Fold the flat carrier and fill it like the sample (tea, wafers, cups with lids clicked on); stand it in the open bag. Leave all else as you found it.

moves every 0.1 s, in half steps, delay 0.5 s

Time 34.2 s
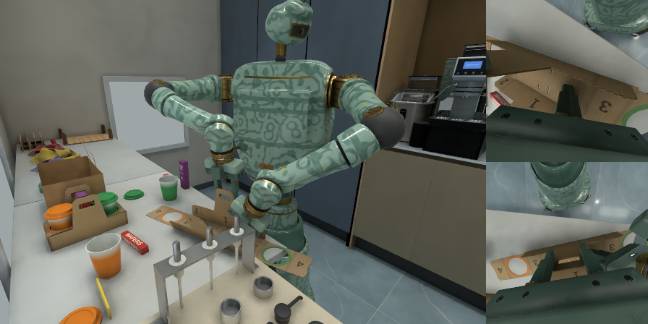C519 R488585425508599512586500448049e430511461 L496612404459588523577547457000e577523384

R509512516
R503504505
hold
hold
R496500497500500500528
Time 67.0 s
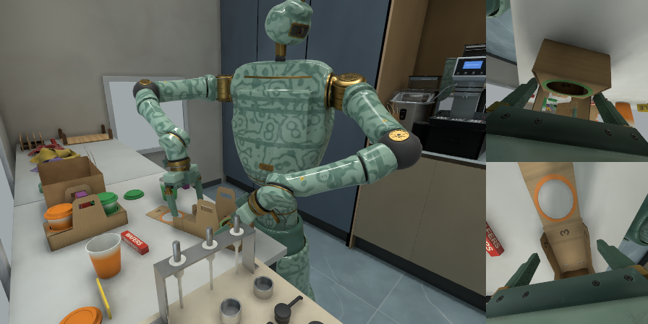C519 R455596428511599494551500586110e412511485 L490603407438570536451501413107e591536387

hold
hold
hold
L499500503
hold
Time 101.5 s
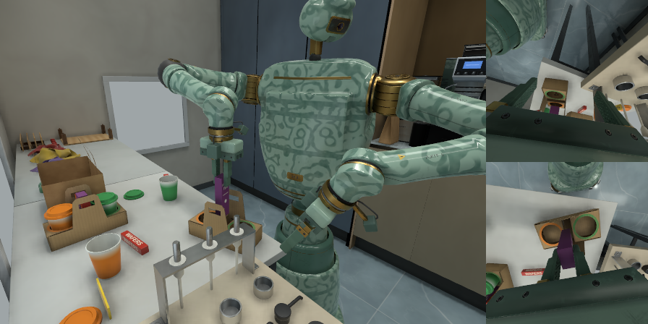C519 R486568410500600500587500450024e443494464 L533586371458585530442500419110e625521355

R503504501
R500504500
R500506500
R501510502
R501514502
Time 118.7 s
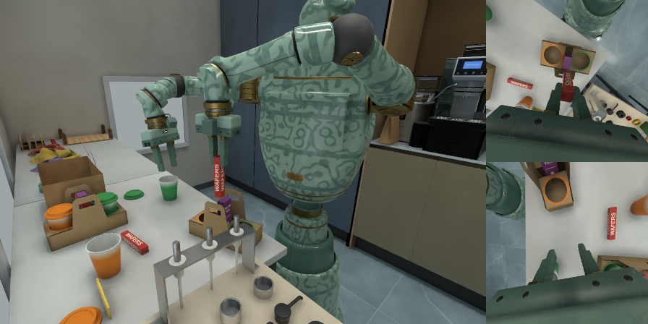C519 R438566437512599492449500414043e433505513 L485551402500600500586500450020e552479384

hold
L497498504500496500500
L494498506500494500500
L496498505500496500500
L499500503e499506498
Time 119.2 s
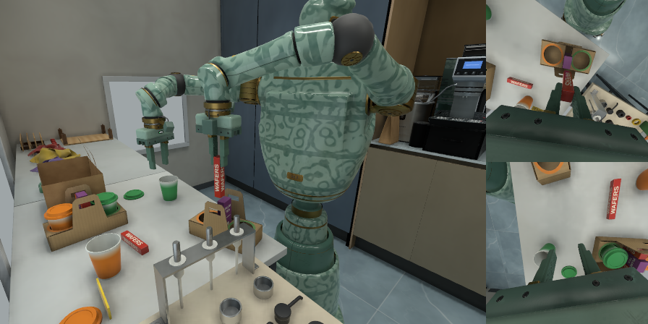C519 R432566442500600500450500414043e433503513 L485552402500600500586500449020e552479384

L501508502e501516490
L501516502e500522488
L501520502e497516495
L501526502
L501536502
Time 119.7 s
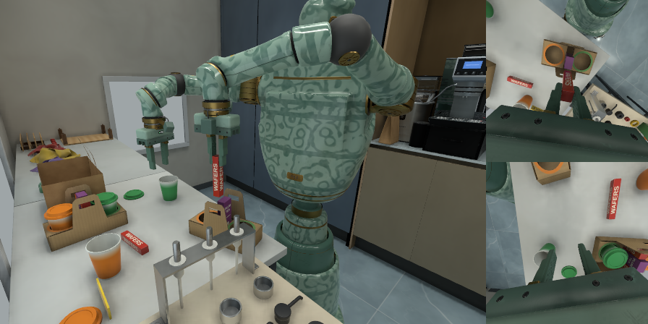C519 R432566442500600500450500414043e433503513 L484551402500600500588500452020e551479385

L501544502
L501554502
L501560502
L501552502
L503538501
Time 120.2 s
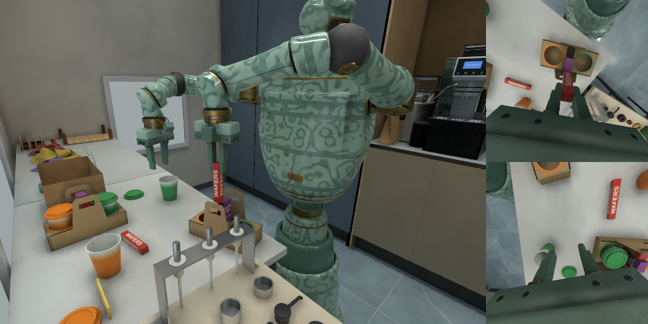C519 R432566442500600500450500414043e433503513 L484557403500600500588500452020e551484383

L503522501501500502500
L503510501
hold
hold
hold
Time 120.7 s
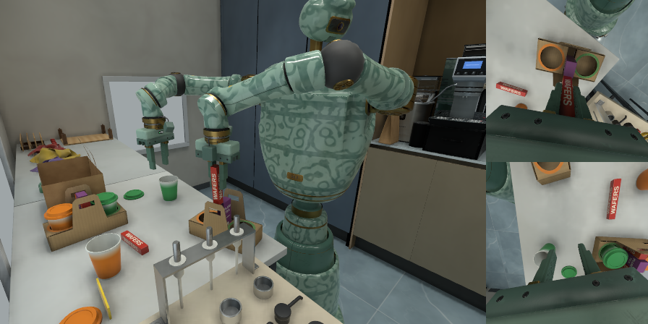C519 R432566442500600500450500414043e433503513 L484570403500600499588499452021e549491383

L500488500
L500476500
L500466500
L502468499
L503478501
hold
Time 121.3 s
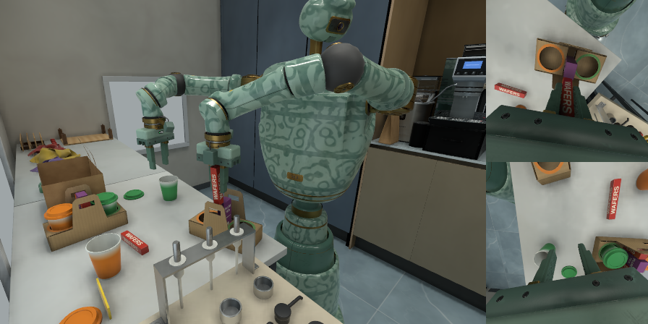C519 R432566442500600500450500414043e433503513 L485571403500600500588500452021e549492382

L500498500
hold
hold
hold
L501502502494500501500
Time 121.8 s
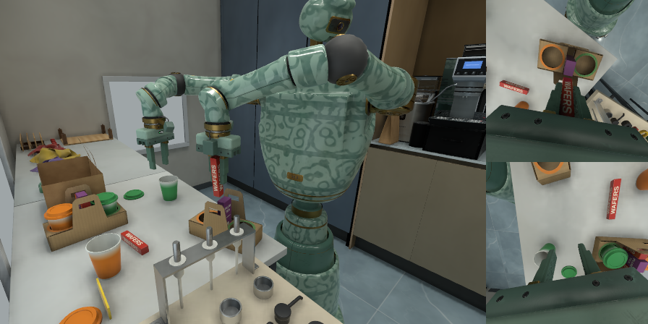C519 R432566442500600500450500414043e433503513 L485565403499600500588500452021e550489382

L502504504487500505500
L502504504483500507500
L504502503484500509500
L503502501
hold
L500508500
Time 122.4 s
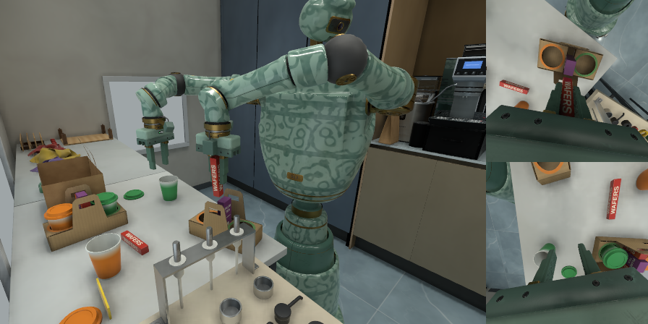C519 R432566442500600500450500414043e433503513 L484565403499600498588500452021e550488383

L501516502
L501522502
L503526501
L503534501
L501544502
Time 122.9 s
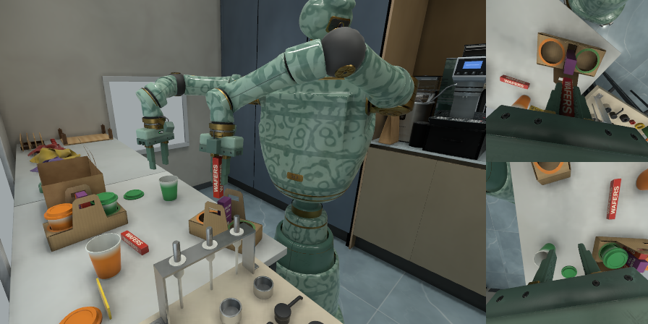C519 R432566442500600500450500414043e433503513 L485566403495599488588499452021e549485384

L502558504
L502566504
L503570501e493558492
L496502497500500500500
L499500498
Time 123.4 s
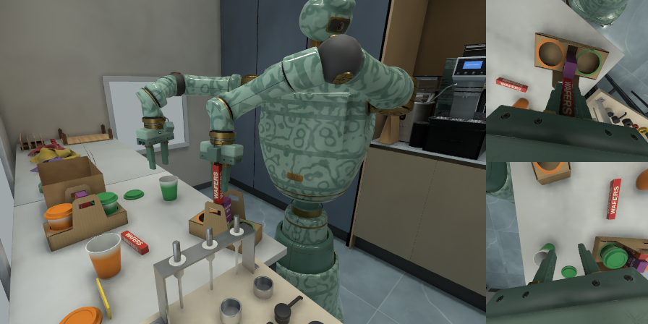C519 R432566442500600500450500414043e433503513 L485572403494599488588499452021e548489384

hold
hold
hold
hold
L500504500
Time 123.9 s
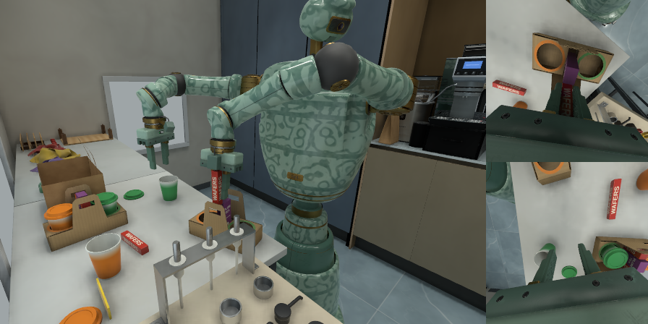C519 R432566442500600500450500414043e433503513 L484577404494599487588499452021e547492385

L500502500
L501500502
L501494502
L503488501
L508486510
L514490522
L518496529
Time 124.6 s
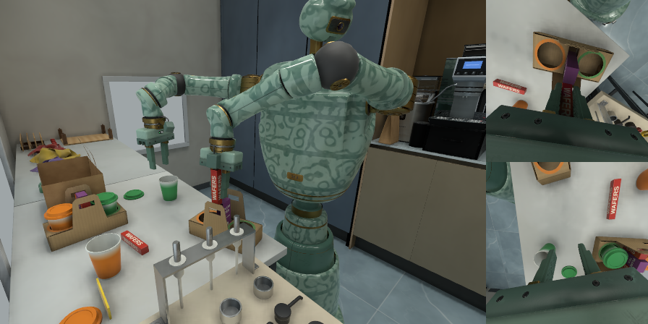C519 R432566442500600500450500414043e433503513 L484576403494599487588499452021e547491385

L518498524
L512498514
hold
L501500502
hold
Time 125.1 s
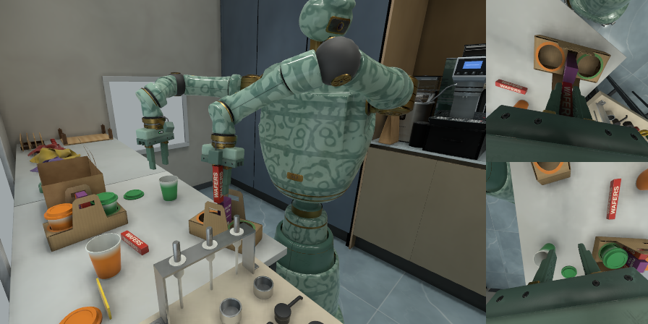C519 R432566442500600500450500414043e433503513 L486574406494599487588500452021e548489385

hold
hold
L500500500
L500504500
L501508502
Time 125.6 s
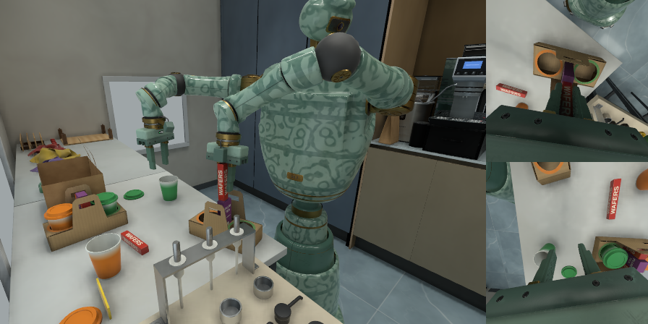C519 R432566442500600500450500414043e433503513 L488574409494599487588499452021e548487385

L500498500
hold
L500498500
hold
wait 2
L503498501500500500520
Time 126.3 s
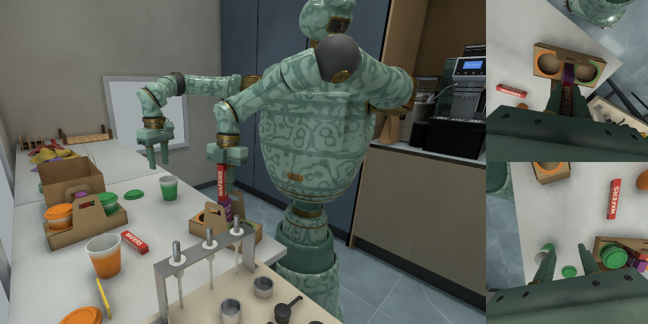C519 R432566442500600500450500414043e433503513 L488574409494599487588499452021e547488386

hold
L500500500
L500500500
hold
hold
hold
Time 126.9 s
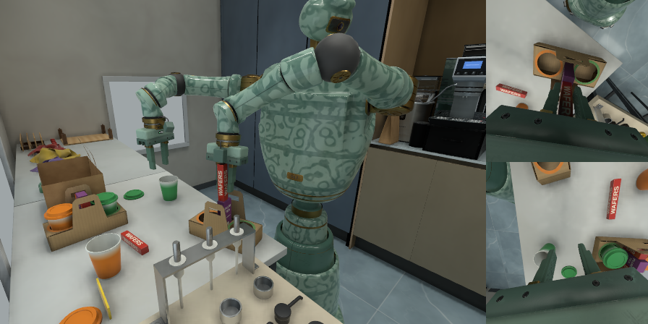C519 R432566442500600500450500414043e433503513 L488574409494599487588499452039e547488386

L500492500
L499478498500500500503
L500464496502500499500
L500454496505500497500
L496446493509500495500
L496440493514500492500
L499448494514500492500
L499460494511500494500
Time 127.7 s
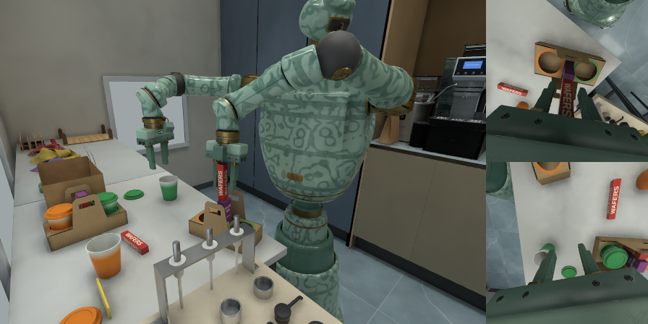C519 R432566442500600500450500414043e433503513 L488571409494599488588499452044e548486386

L499474498507500496500
L500488500
hold
hold
hold
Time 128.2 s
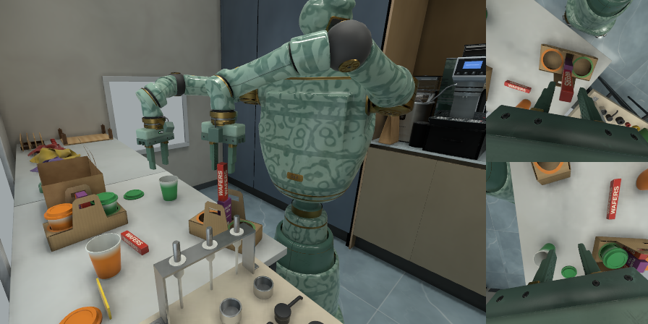C519 R432566442500600500450500414043e433503513 L487557407499600498588500452044e551482383

L500512500500500500497
L500520500500500500496
L500518500
L501510502500500500497
L501504502
L500500500500500500497
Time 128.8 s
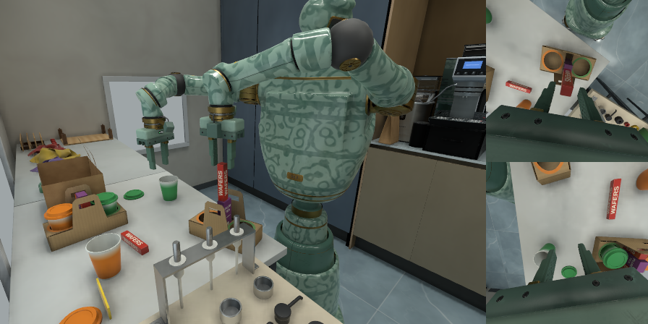C519 R432566442500600500450500414043e433503513 L487555407500600500588500452044e552482383

hold
L501500502500500500497
hold
L501498502500500500497
hold
